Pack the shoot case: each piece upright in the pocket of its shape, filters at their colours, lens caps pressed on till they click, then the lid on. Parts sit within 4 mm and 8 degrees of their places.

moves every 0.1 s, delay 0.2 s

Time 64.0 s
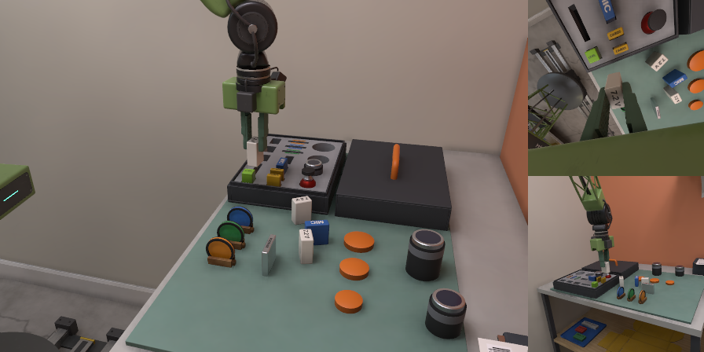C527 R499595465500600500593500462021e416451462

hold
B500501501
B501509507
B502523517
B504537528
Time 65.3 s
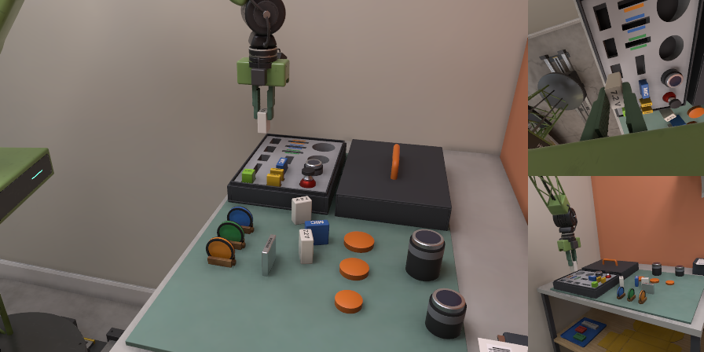C527 R503595510500600500596500473021e421451497

hold
R500507500
R500514500
R501523500
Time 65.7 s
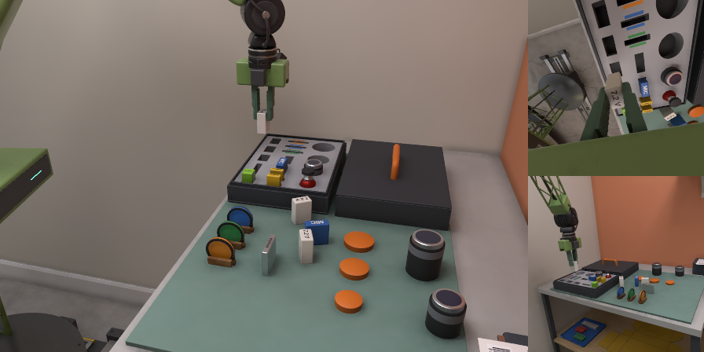C527 R503595509500600500596500473021e422451497

R500527500
R500524500
R500516500
R500510500
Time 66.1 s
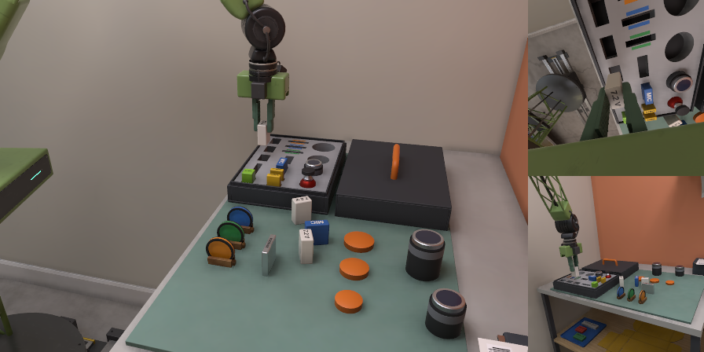C527 R503606509500600500596500473021e428456498

R501506500
R500502500
hold
hold
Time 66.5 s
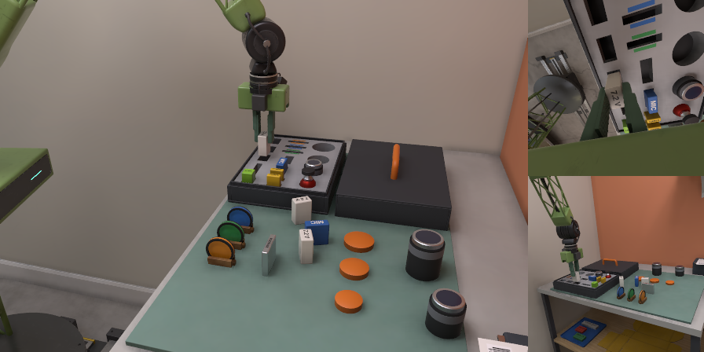C527 R503610509500600500596500473021e430457498

hold
R499503500
R499506499
R500507499
R500507500
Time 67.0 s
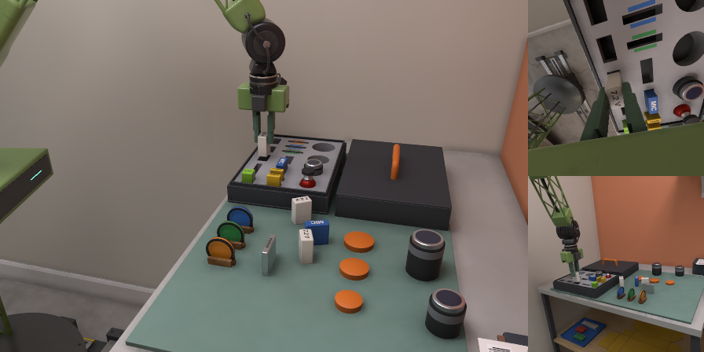C527 R503611509500600500596500473021e431458498

R500508500
R500509500
R500510500
R500510500
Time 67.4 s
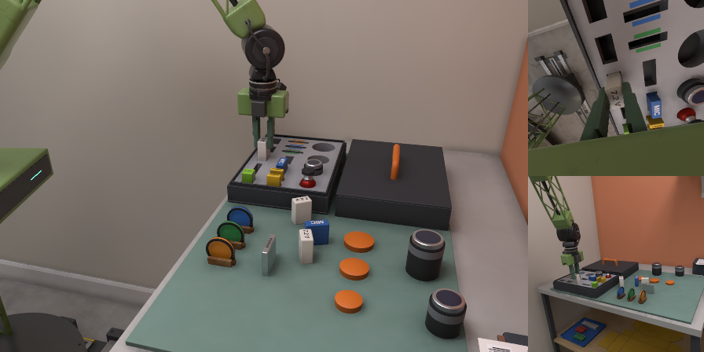C527 R503614509500600500596500473021e433460498

R500509500
R500507500
hold
hold
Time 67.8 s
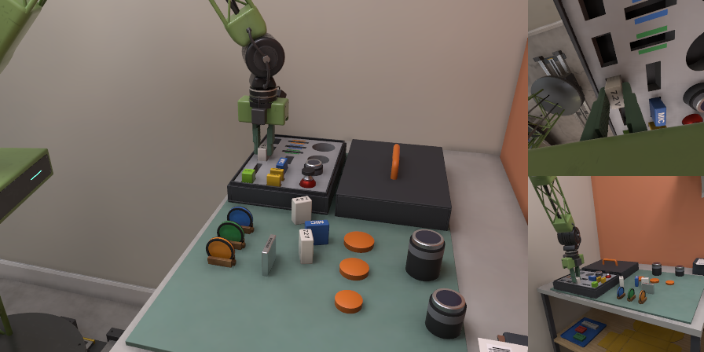C527 R503618509500600500596500473021e436462499

hold
hold
R500501500500500500510
R500501500500500500508
hold
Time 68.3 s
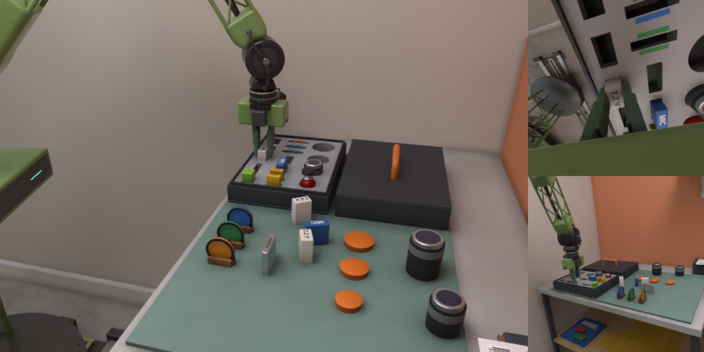C527 R503619509500600500596500473022e436462499

hold
R500493500
R500481500
R502471492
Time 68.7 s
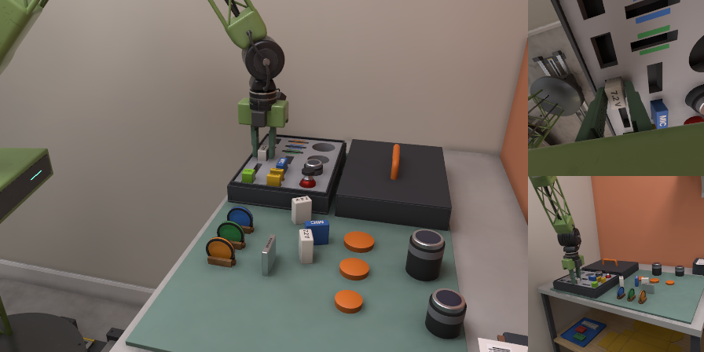C527 R503618509500600500596500473029e435461499

R505468477500498500500
R508474461500496500500
R509482452500495500500
R511491448500495500500
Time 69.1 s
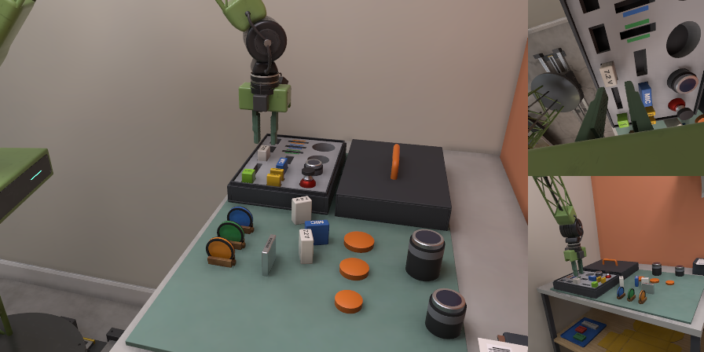C527 R505605500500600500597500476029e429455492

R511497447500495500500
R511499446500495500504
R511499446499495500500
R511500446499495500500
